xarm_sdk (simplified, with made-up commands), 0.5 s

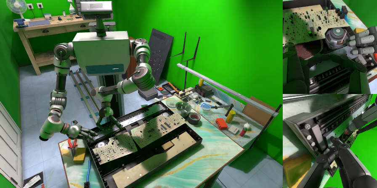R 512 -104 65, 3 78 -63, -20 62 76, 0, tips 0 26 136, 23 9 155, 0 34 156, -23 9 155. L 470 -12 74, 75 -3 -66, -3 -100 1, 1, tips 0 12 128, 23 -94 136, 0 -7 130, -23 -101 131. Base. Camera 1162 116 882, -79 11 -61, 13 99 0
right.set_servo_cartesian([512.1, -104.2, 65.4, 129.6, 10.0, -173.9])
right.set_gripper_position(0)
right.move_thumb(0.0, 26.1, 135.5)
right.move_index(23.0, 9.0, 155.3)
right.move_middle(0.0, 33.9, 155.7)
right.move_ring(-23.0, 9.1, 155.2)
left.set_servo_cartesian([470.4, -11.7, 74.1, 178.8, -48.5, -0.6])
left.set_gripper_position(7)
left.move_thumb(0.0, 12.2, 128.4)
left.move_index(23.0, -94.4, 136.2)
left.move_middle(0.0, -6.6, 130.3)
left.move_ring(-23.0, -100.6, 130.8)
base.move(0.0, 0.0, 0.0)

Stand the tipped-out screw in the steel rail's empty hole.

right.set_servo_cartesian([512.4, -104.4, 62.2, 130.0, 10.2, -173.8])
right.move_thumb(0.0, 32.1, 131.5)
right.move_index(23.0, -4.0, 152.3)
right.move_middle(0.0, 21.7, 154.8)
right.move_ring(-23.0, 9.0, 155.2)
left.set_servo_cartesian([463.4, -4.0, 75.5, 177.4, -20.6, 20.8])
left.set_gripper_position(0)
left.move_thumb(0.0, 9.7, 127.2)
left.move_index(23.0, -95.1, 135.4)
left.move_middle(0.0, -4.0, 129.1)
left.move_ring(-23.0, -100.7, 130.7)
base.move(-0.1, -0.1, 0.0)
